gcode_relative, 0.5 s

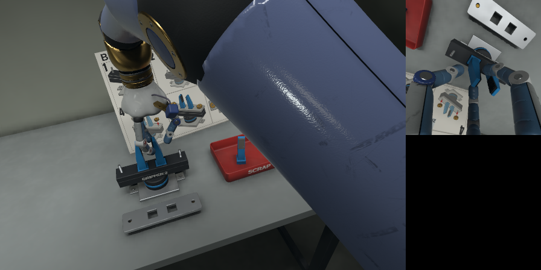R 634 -39 137, -1 -1 -100, 42 91 -1, 35, tips 0 -25 146, 23 13 147, -22 13 147. Camera 214 144 492, 62 -48 -62, -66 -75 -8

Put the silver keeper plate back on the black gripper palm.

G91 G1 X-36.0 Y28.1 Z35.4 A0.0 B-0.4 C-27.9 S81.1
M100 (thumb) 0.0 -22.2 0.4
M100 (index) 19.3 10.5 0.1
M100 (middle) -19.5 11.0 0.2
